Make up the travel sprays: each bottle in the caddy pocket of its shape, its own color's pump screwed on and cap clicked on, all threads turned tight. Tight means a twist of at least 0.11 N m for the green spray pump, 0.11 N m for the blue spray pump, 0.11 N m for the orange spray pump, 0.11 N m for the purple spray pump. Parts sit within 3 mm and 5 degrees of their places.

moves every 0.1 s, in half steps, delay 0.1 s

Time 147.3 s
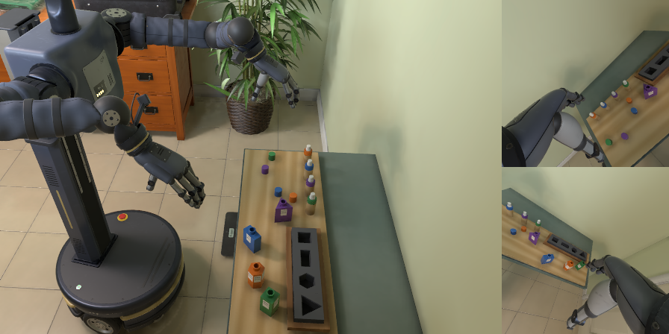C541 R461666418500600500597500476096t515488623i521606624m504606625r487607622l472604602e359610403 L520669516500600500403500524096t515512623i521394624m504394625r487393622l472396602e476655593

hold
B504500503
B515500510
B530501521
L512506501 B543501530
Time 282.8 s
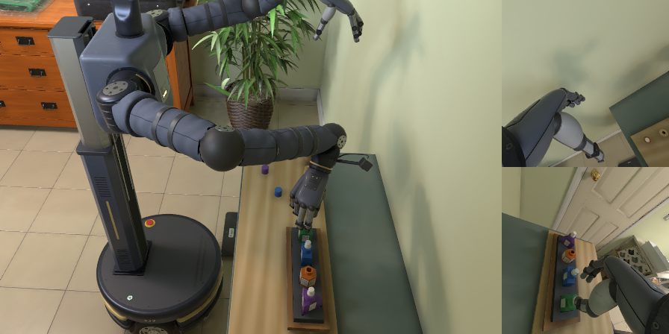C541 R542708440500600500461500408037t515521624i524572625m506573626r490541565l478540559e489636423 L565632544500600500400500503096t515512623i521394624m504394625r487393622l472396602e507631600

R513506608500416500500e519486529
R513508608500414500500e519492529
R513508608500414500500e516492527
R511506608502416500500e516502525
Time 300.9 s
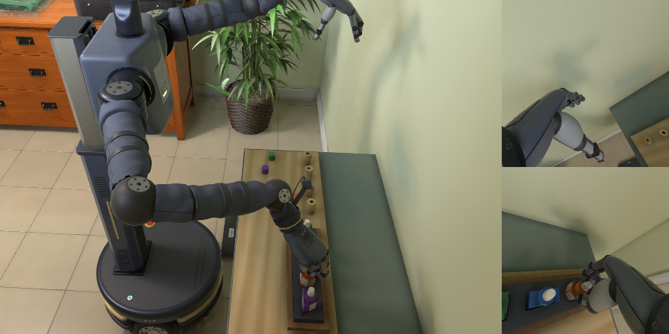C541 R539718405500600500564500424019t515530624i523565625m506564625r490543556l478542551e452648395 L565632544500600500400500503096t515512623i521394624m504394625r487393622l472396602e507631601

R500500500500586502500
R500500500500586502500t502515496i499491498m500494498
R500500500498584502500t502514496i499492498e570500538
R500500500498584502500t502513496i499493498m500495498
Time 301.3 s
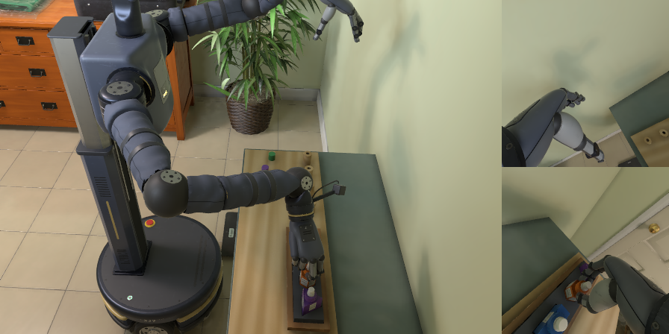C541 R539718405501600500513500401019t515530624i524564625m506564625r490543556l478542551e463649400 L565632544500600500400500503096t515512623i521394624m504394625r487393622l472396602e507631601

R500500502500586502500t502512497
R500500502502586502500t502509498i499495499m500497499e556510543
R500500500500584500500t502507498i499496499
R500498500500576500500t502508498
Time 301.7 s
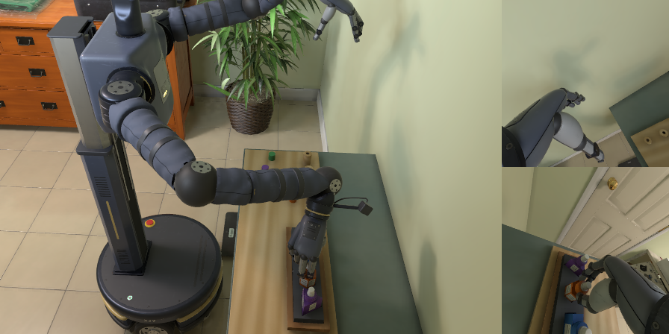C541 R539718405500600500444500417020t515529624i524565625m506564625r490543556l478542551e479651411 L565632544500600500400500503096t515512623i521394624m504394625r487393622l472396602e507631601

R500500500500560502500t502509498i499495499
R500500500500540500500t501505499i500497499m500498499
R500500502500522500500t500501500i500499500m500499500
R500500500500510500500t500499500i500501500m500501500
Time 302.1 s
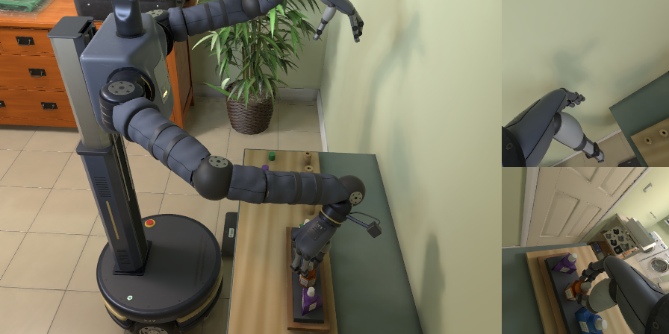C541 R539718405500600500416500446021t515529624i524565625m506564625r490543556l478542551e484654417 L565632544500600500400500503096t515512623i521394624m504394625r487393622l472396602e507631601

Rt500497500i500503500m500503500
Rt500496500i500504500m500504500
Rt500496500i500505500m500505500r500499502l500499501
Rt500497500i500503500r500498504l500498504
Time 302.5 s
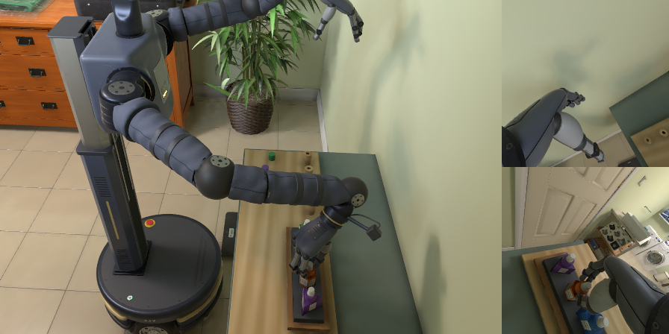C541 R540718405500600500414500448028t515525624i524568625m506568625r490543556l478542551e484654417 L565632544500600500400500503096t515512623i521394624m504394625r487393622l472396602e507631601

R498498500r500496505l501497504
R498498500500498500500r500498506l501499505
R500498500500484500500
R500498502500468500500r500501503l500500502
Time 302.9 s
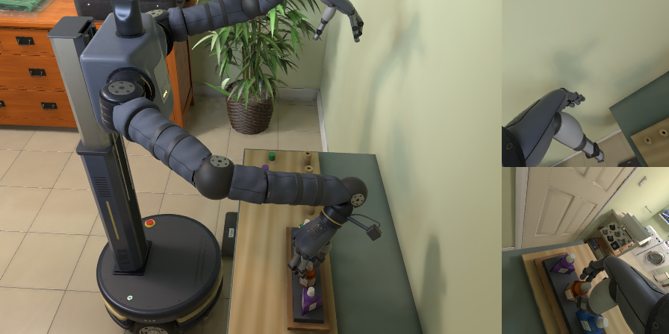C541 R539718405500600500416499446032t515523624i524570625m506571625r490540562l479539556e483653416 L565632544500600500400500503096t515512623i521394624m504394625r487393622l472396602e507631601

R498500502500446500500r500500502l500500502e474482473
R498500500500428500500r500500502
R498500500500420500500r500500502l500500502
R498500500500416500500
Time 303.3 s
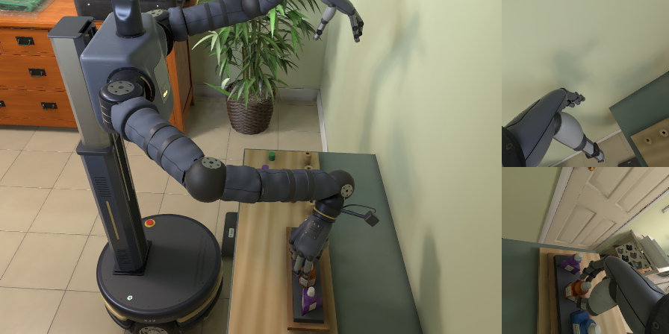C541 R539718405500600500448499415032t515523624i524570625m506571625r490540565l479539558e476650409 L565632544500600500400500503096t515512623i521394624m504394625r487393622l472396602e507631601

R498498500500416500500
R500498500500416500500e440484460
R500500500502416500500
R498500500502418500500
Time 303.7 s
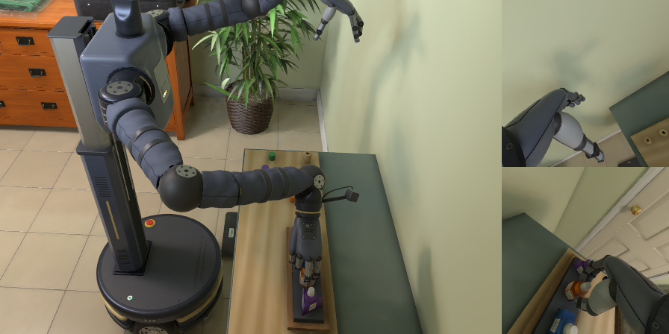C541 R539718405500600500510500401032t515523624i524570625m506571625r490540566l478539559e463647400 L565632544500600500400500503096t515512623i521394624m504394625r487393622l472396602e507631601

R498500498500418500500
R498500498500416500500
R500500500500416500500e433496476
R500498500502418500500
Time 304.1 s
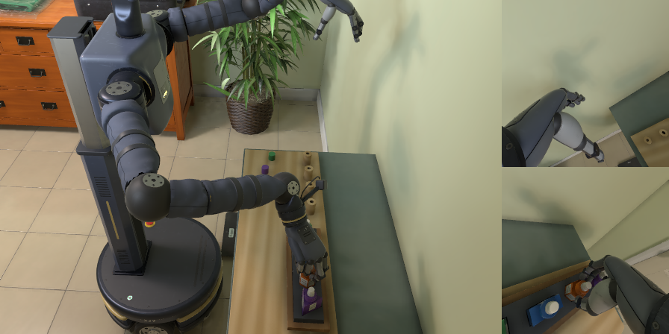C541 R539718405499600500568500427032t515523624i524570625m506571625r490540566l478539559e448647394 L565632544500600500400500503096t515512623i521394624m504394625r487393622l472396602e507631601

R500498500502420500500
R500502498502422500500
R500500498502428500500
R500500498500436498500
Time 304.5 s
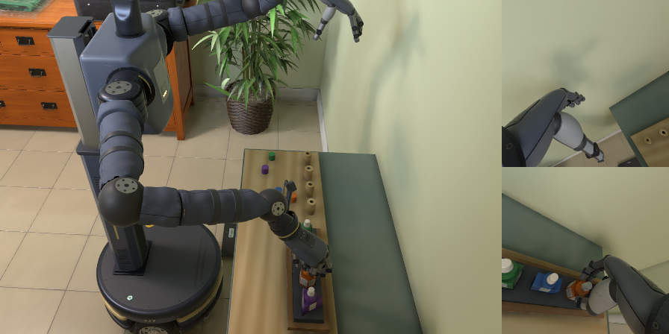C541 R539718405499600500598501479032t515523624i524570625m506571625r490540566l478539559e440647392 L565632544500600500400500503096t515512623i521394624m504394625r487393622l472396602e507631601

R502500498500440498500
R502500498500440500500
R500500498500440500500
R500500500500438500500
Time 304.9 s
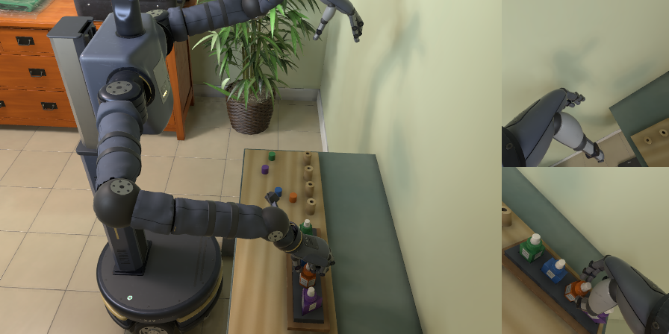C541 R539718405500600500597500525032t515523624i524570625m506571625r490540566l478539559e441648392 L565632544500600500400500503096t515512623i521394624m504394625r487393622l472396602e507631601

R500498500500430500500
R500498502500420500500
R500500502500416500500
R502500502500416500500
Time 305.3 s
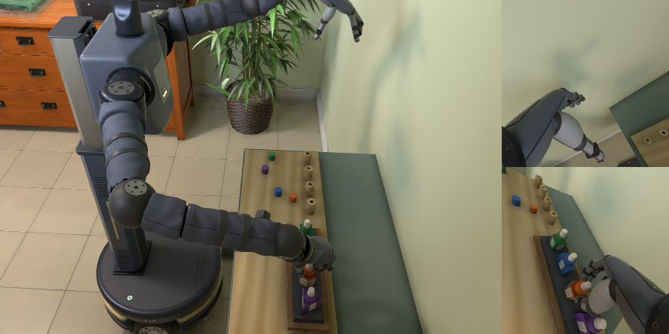C541 R539718404500600500569501572032t515523624i524570625m506571625r490540566l478539559e451651395 L565632544500600500400500503096t515512623i521394624m504394625r487393622l472396602e507631601

R502500502500416500500
R500500502500420500500t500504500i500496500m500496500e585510543
R498500500500436500500t500505500i500495500
R500498498498456500500t500505500i500495500m500495500
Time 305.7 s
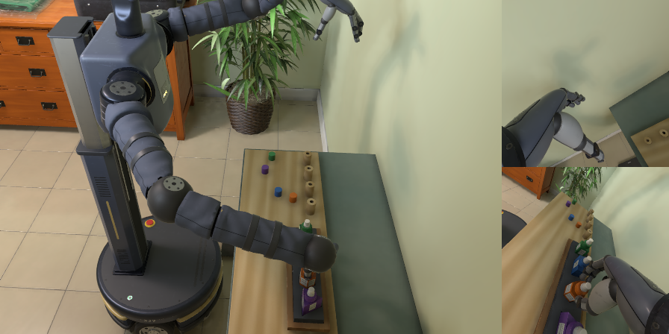C541 R539718405500600500516499599029t515525624i524568625m506569625r490540566l478539559e468654403 L565632544500600500400500503096t515512623i521394624m504394625r487393622l472396602e507631601

R498500500498476500500t500501500i500499500m500500501
R498500500t501509498i499496499m500497499r500500499
Rt502519494i499491497m500492497r500500497l501500497
Rt502522493i498489497m500490496
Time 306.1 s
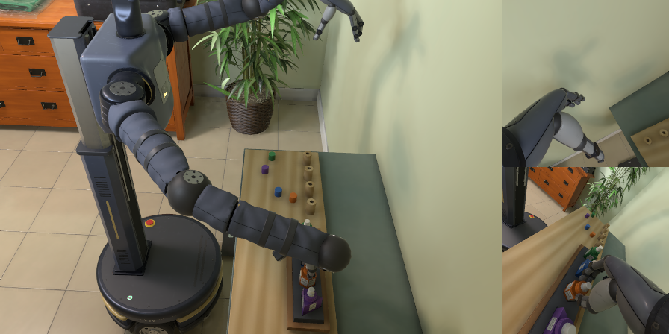C541 R539718405500600500500500600022t515529624i524565625m506566625r490540565l478539559e471654405 L565632544500600500400500503096t515512623i521394624m504394625r487393622l472396602e507631601

Rt502518494r500500497
Rt502518494i498489497m499490496r500500497l501500498
R500498500500510500500t502517495i499490497m499491497l500500498
R500498500500526500500t501515495i499491497m500492497r499500497l500500498
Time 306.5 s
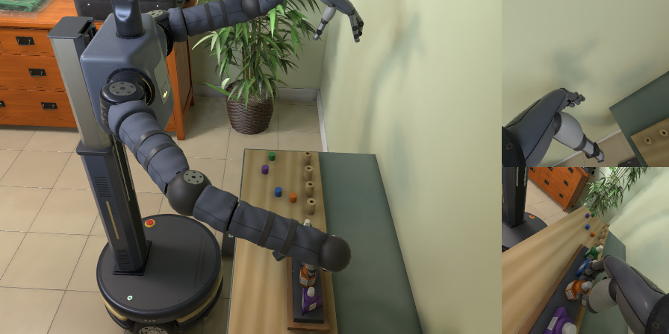C541 R539718405500600500502500600019t515531624i523564625m506565625r491540561l479539556e470654405 L565632544500600500400500503096t515512623i521394624m504394625r487393622l472396602e507631601

R500498500500550500500t501514496i499492498m500493498r499500497l500500498
R500500500500572500500t501513496i499493498m500494498l500501498e421486458
R498500500500584500500r500501498l500501498
R498500500500588498500r500501498l500501498
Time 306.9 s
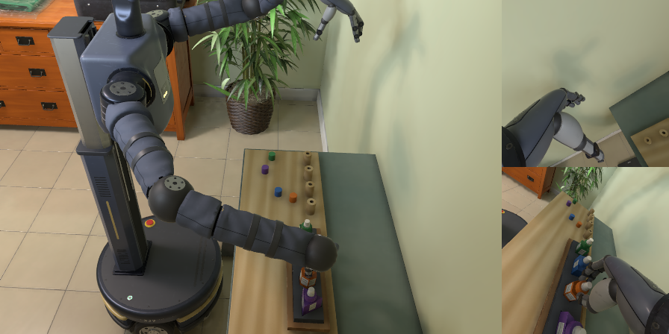C541 R539718405499600499543501590020t515530624i524564625m506565625r490540558l479540553e456652397 L565632544500600500400500503096t515512623i521394624m504394625r487393622l472396602e507631601

R498500500500586498500t502512497m500494498
R498500500500580500500i499494498r500501499l500501499
R500500500502574500500m500495498
R500500500502568498500t502512497r500502499e470484492 Le500498500
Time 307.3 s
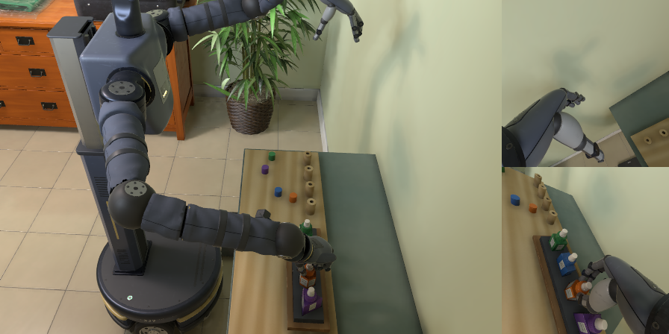C541 R539718405499600499588501547020t515530624i524564625m506565625r490541557l478541551e442649392 L565632544500600500400500503096t515512623i521394624m504394625r487393622l472396602e507631601

R500498502500564500500i499495499
R500498502500562500500
R500500500500564500500
R500500500500564500500t502511497
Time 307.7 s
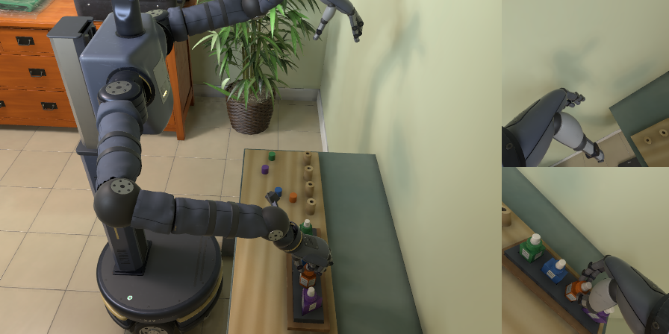C541 R539718405500600500600500501020t515530624i524564625m506565625r490543556l478542551e439647392 L565632544500600500400500503096t515512623i521394624m504394625r487393622l472396602e507631601

R502500502500568500500
R502500502500580500500
R502500500500588500500
R502500500500590500500t502510497m500495498
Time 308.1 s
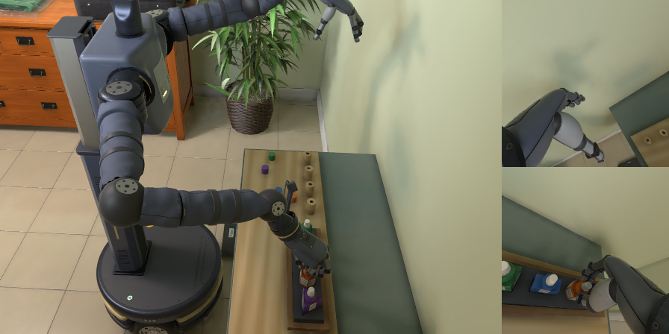C541 R539718405500600500585500448020t515530624i524564625m506565625r490543556l478542551e446648393 L565632544500600500400500503096t515512623i521394624m504394625r487393622l472396602e507631601

R502500500500592500500
R502500500500592500500m500496499
R500500500498590502500t502511497
R500500500500590502500t502512496i498494498m500495498
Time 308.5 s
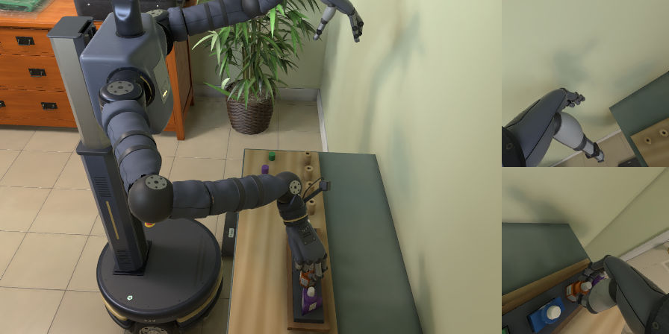C541 R540718405501600500533500405020t515530624i524564625m506565625r490543556l478542551e460650399 L565632544500600500400500503096t515512623i521394624m504394625r487393622l472396602e507631601

R500500500500592502500t502512497e573502541
R500500500500592502500
R500498500500590502500t503514496i499492498m499494498
R500500500500590502500t503515496
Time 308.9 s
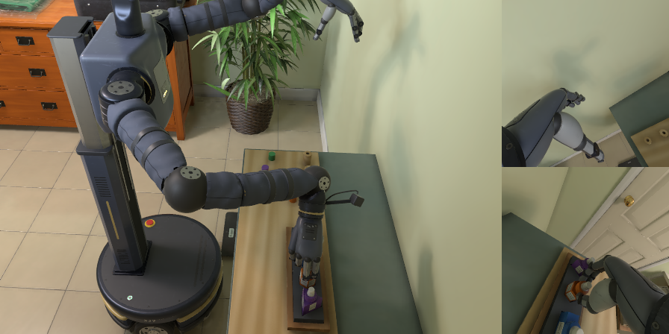C541 R540718405501600500465500406020t515530624i523564625m506565625r490543556l478542551e475652408 L565632544500600500400500503096t515512623i521394624m504394625r487393622l472396602e507631601

R498500502500584500500e546512541
R498500502500568500500m500494498
R500500500500548500500t501509498i499495499m500496499
R500500500500526500500t500501500i500499500m500499500
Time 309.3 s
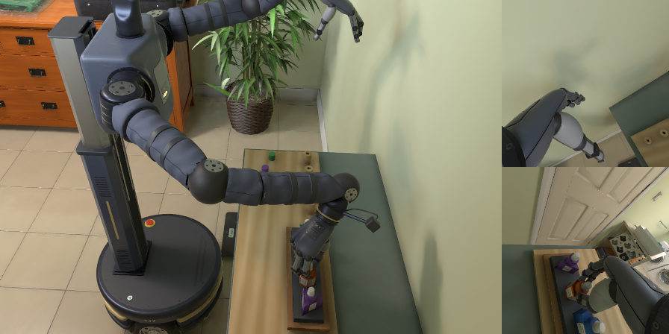C541 R540719405500600499420500441020t516530624i524564625m506565625r490543556l478542551e483655416 L565632544500600500400500503096t515512623i521394624m504394625r487393622l472396602e507631601

R500498500500510500500t500499500i500501500m500501500
Rt500498500i500502500m500503500
Rt500497500i500504500m500504500
R498500500500500500500t500497500i500504500m500504500
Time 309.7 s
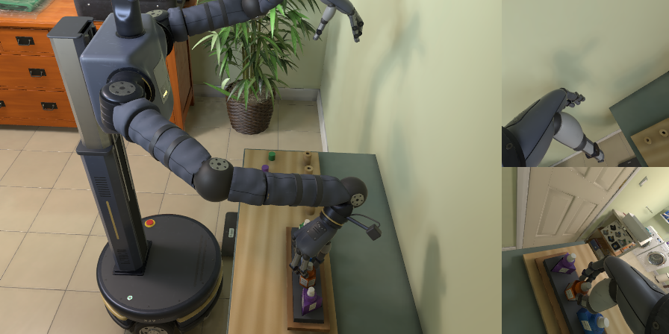C541 R540718405500600499415500447024t515528624i524566625m506567625r490543556l478542551e484655416 L565632544500600500400500503096t515512623i521394624m504394625r487393622l472396602e507631601

Rt500497500m500502500
Rt500497500r500498503l500499504
Ri500501500r500498506l500499503
Rm501501500r500499504l501498506
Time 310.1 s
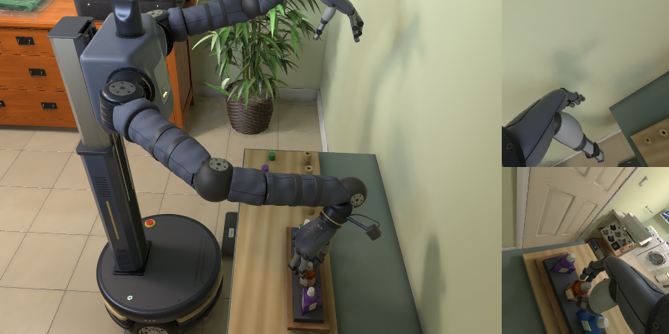C541 R539719405500600499415500447031t515524624i524570626m506570625r490542558l478541553e484655416 L565632544500600500400500503096t515512623i521394624m504394625r487393622l472396602e507631601

R502500500r500500502
Rr500500502l500500503
R500500500l500500502
Rr500500502
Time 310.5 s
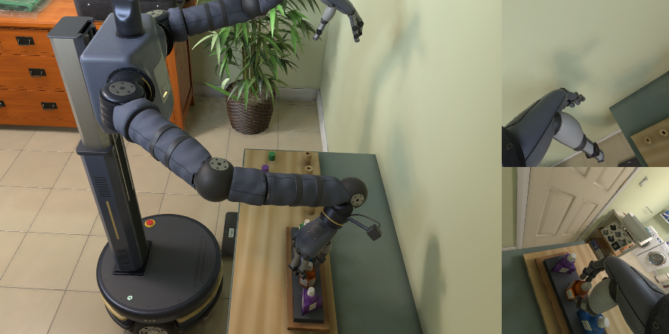C541 R540719405500600500415500447032t515523624i524570626m507571625r490541562l478539558e484655417 L565632544500600500400500503096t515512623i521394624m504394625r487393622l472396602e507631601

Rr500500502
Rr500500502l501500501
R498500500500486500500r500500502
R498500500502468500500
R498498500502446500500r500499501
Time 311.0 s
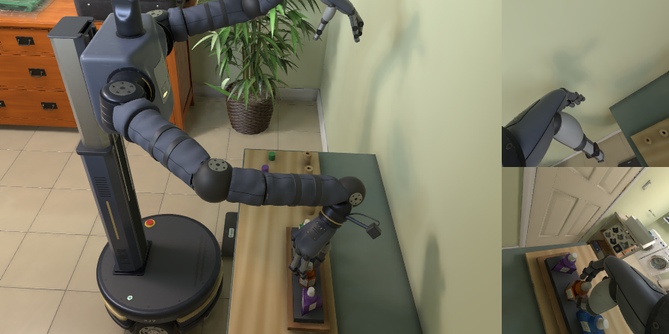C541 R539719405500600500422500438032t515523624i524570626m507571625r490541565l479539559e482655414 L565632544500600500400500503096t515512623i521394624m504394625r487393622l472396602e507631601

R498498500500426500500r500499501e459480462
R500498500500416500500
R500500500500412500500
R498500500500412500500
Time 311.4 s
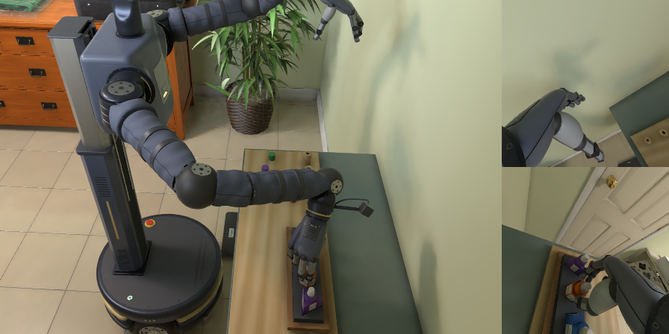C541 R539719405500600500472500404032t515523624i524570626m507571625r490540566l479539559e472651406 L565632544500600500400500503096t515512623i521394624m504394625r487393622l472396602e507631601

R498500500500414500500e438486460
R500500500500414498500
R498500500500414498500
R498500500500412500500
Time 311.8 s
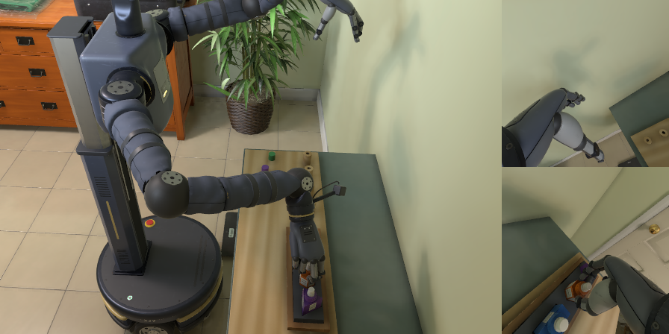C541 R539719405500600500538500407032t515523624i524570626m507571625r490540566l479539559e458649397 L565632544500600500400500503096t515512623i521394624m504394625r487393622l472396602e507631601

R500500498500412500500
R500500498502414500500
R500500498502414500500
R500498498502418500500
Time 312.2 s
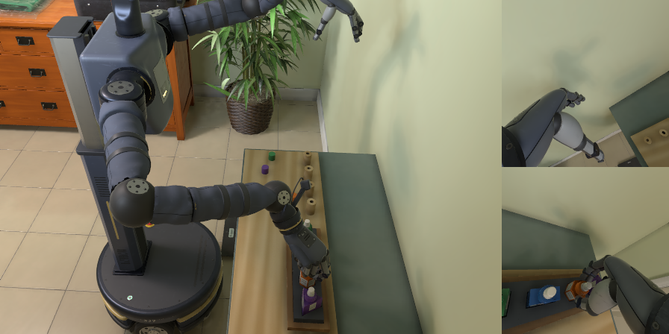C541 R539719405499600500587500451032t515523624i524570626m507571625r490540566l479539559e443649392 L565632544500600500400500503096t515512623i521394624m504394625r487393622l472396602e507631601

R500498498502426500500
R500500498502432500500
R502500498500436500500
R502500498500438498500e506494501 Le500500500
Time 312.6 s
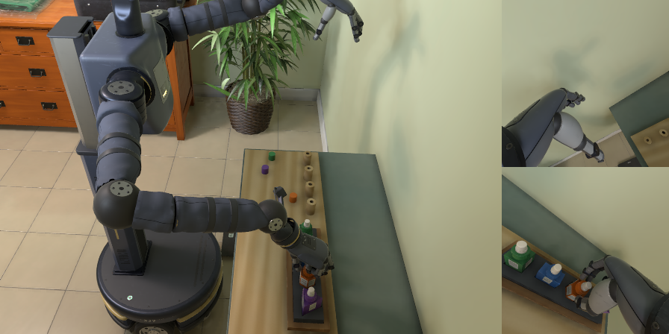C541 R539719405499600500600501503032t515523624i524570626m507571625r490540566l479539559e439649392 L565632544500600500400500503096t515512623i521394624m504394625r487393622l472396602e507631601

R500500500500438498500
R502498500500438500500
R500500500500434500500
R500500500500426500500
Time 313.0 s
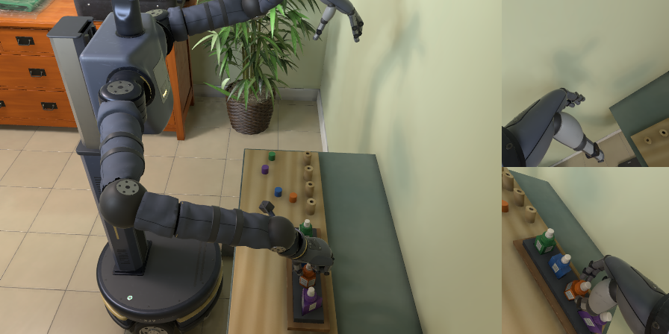C541 R539719404500600500587500549032t515523624i524570626m507571625r490540566l479539559e444649393 L565632544500600500400500503096t515512623i521394624m504394625r487393622l472396602e507631601

R500500500500418500500
R502500502500414500500
R502500502500412498500t500501500i500498500m500498500
R500500502500426500500t500505500i500494500m500495500
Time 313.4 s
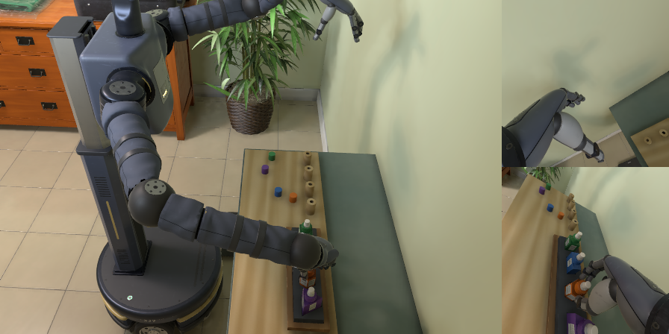C541 R539719404500600500541500591032t515523624i524570626m507571625r490540566l479539559e459653398 L565632544500600500400500503096t515512623i521394624m504394625r487393622l472396602e507631601

R498498502500446500500
R498498500500468500500t500504500i500495500m500495500
Rt500504499i499498499m500499499
Rt501513496i499493498m499495498r500501498l500500498
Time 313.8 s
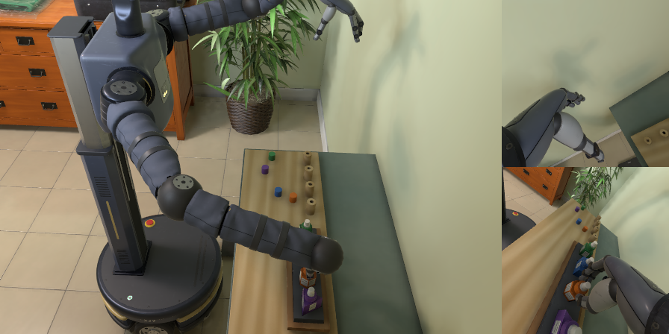C541 R539718405500600501515499599023t515527624i524565626m507565625r490540566l479539559e467655403 L565632544500600500400500503096t515512623i521394624m504394625r487393622l472396602e507631601

Ri499494498r500500497
R500500500i499493498l501500497
Rt502513496i499492497m500494498r500500497
R500500500500512500500i499491497r500500497l501500498
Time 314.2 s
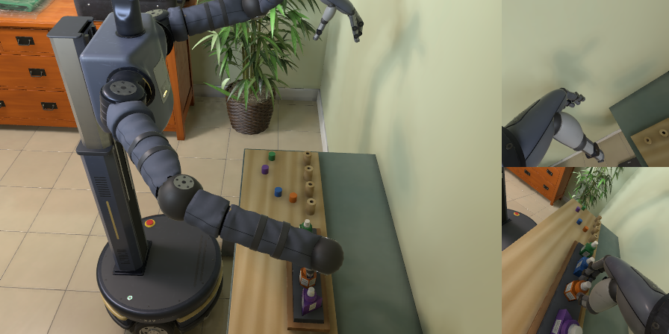C541 R539719404500600500516500599020t515530623i524565625m506565624r490540563l479539557e467655403 L565632544500600500400500503096t515512623i521394624m504394625r487393622l472396602e507631601

R500500500500528500500t502515496i498490498m500493498r500500497l500500498
R498498500500548500500t502516496i498490498r500500497l500500498
R498498500500570500500l500500498
R498500498500582500500r500501497l500501498
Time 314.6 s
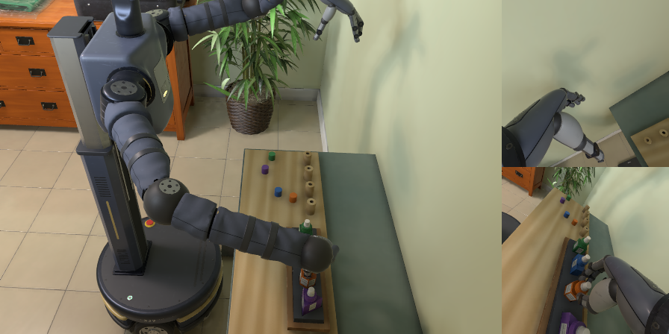C541 R539719404500600500549500587019t514530624i524564625m506564625r491540559l479539554e456654397 L565632544500600500400500503096t515512623i521394624m504394625r487393622l472396602e507631601

R498500500500584500500
R498500500500578500500t503513496i499492497m500495498l500501498e442480480
R500500500500572500500t502510497i499493498m500496498r499501499
R500500500500568500500t502508498i499494498m500497499l500501499
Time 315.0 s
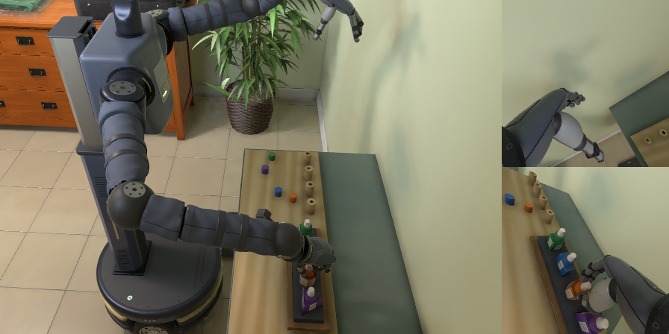C541 R539719404499600500590501544020t514529624i524564625m506564624r490541557l479541552e443650392 L565632544500600500400500503096t515512623i521394624m504394625r487393622l472396602e507631601

R500500500500566500500r499501499l500501499
R500500500502564500500t503510497r500501499
R500500500500564500500r500502499
R500500502500566500500
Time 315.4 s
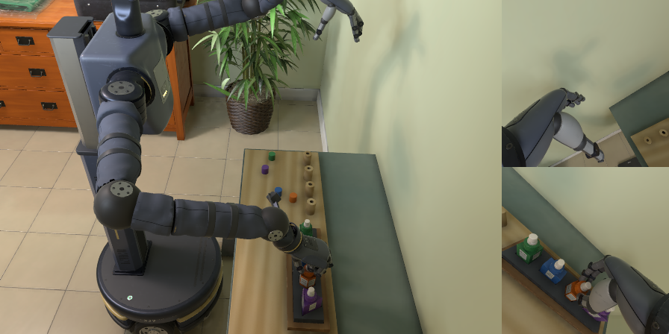C541 R539719405499600500600501497020t514529624i524564625m506564625r490542556l478542551e439649392 L565632544500600500400500503096t515512623i521394624m504394625r487393622l472396602e507631601

R500500502500570500500t502511497i498492498m500495498
R500500500500576500500t503513497
R500500500500582500500t503517495i498490497m500493497e543498509
R502500500498586500500t504527490i498485495m500488495
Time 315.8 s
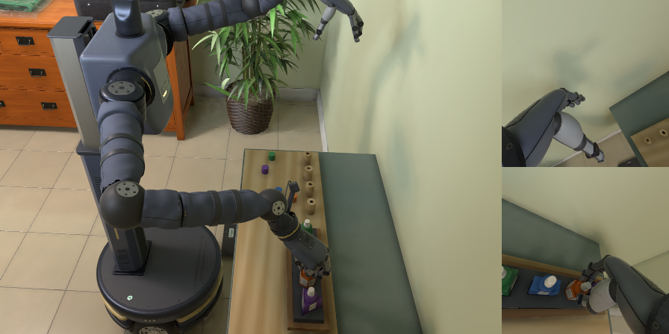C541 R539719405500600501583500444020t514530624i524564625m506564624r490543556l478542551e444649393 L565632544500600500400500503096t515512623i521394624m504394625r487393622l472396602e507631601

R502500500498586500500t505529489i498483494m499487495
R502500500500586500500m499487495
R500500500500586502500e572506529
R500500500500586502500t505527490i497485495m500489495
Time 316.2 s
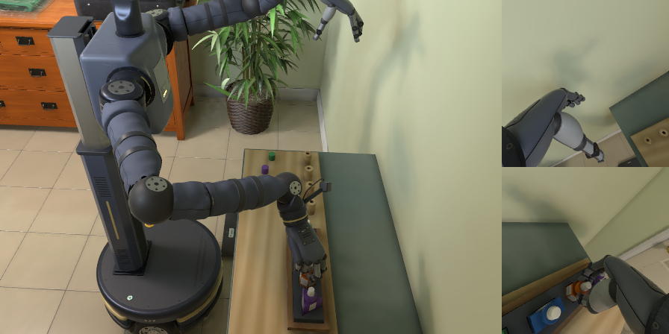C541 R539719405501600500532500405018t514530624i525563625m506563624r490543556l478542551e458650398 L565632544500600500400500503096t515512623i521394624m504394625r487393622l472396602e507631601

R502500500500586502500t505525491i497486496m500490496
R500502500500586502500t505523492i497487496m500491496e568508540
R500502500500586502500t505522493i498488496m500492497
R500502500500586502500t505520493i498489496
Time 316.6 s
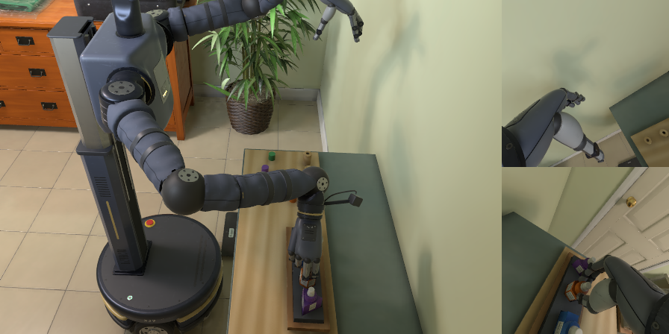C541 R539719405501600500468500405018t513530624i524563625m506563624r490543556l478542551e472653406 L565632544500600500400500503096t515512623i521394624m504394625r487393622l472396602e507631601

R500502500500584502500t506518494i498490496m500493497
R500502500500576502500t508518495i498491497
R500500502500566500500
R498500502500548500500t511520494m500491497
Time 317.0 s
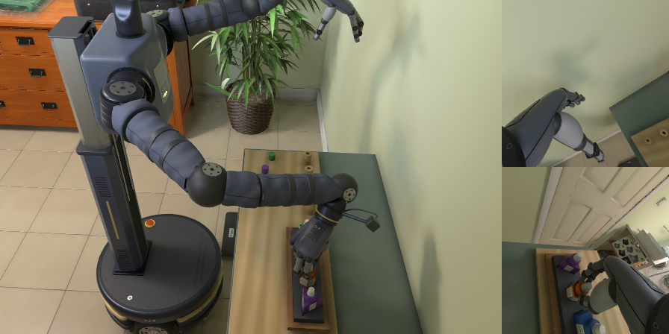C541 R540719405500600500422500438019t510530624i524562625m506565625r490543556l478542551e482656415 L565632544500600500400500503096t515512623i521394624m504394625r487393622l472396602e507631601

R498500502502530500500e516500515
R498500502502518500500
R498500502500512500500t510515496i498493498m499492497
R500500500500508500500t503505499i499497499m500498499
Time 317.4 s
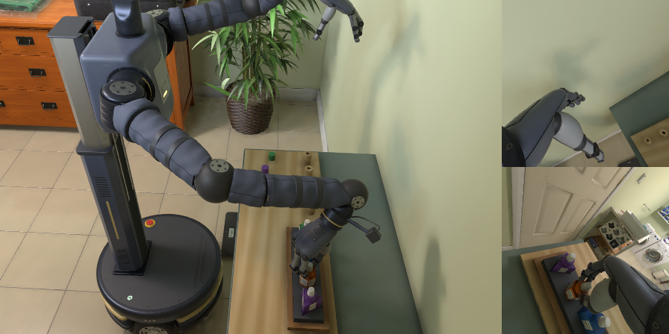C541 R539719405500600500412500452018t510530624i525563625m507564625r490543556l478542551e484657417 L565632544500600500400500503096t515512623i521394624m504394625r487393622l472396602e507631601

R502500500500506500500t499499500i500499500m500502500
Rt499498500i500501499m500504500
R500498500t500496500i500502499m500504500
R500498500t501496500i500503500m500505500
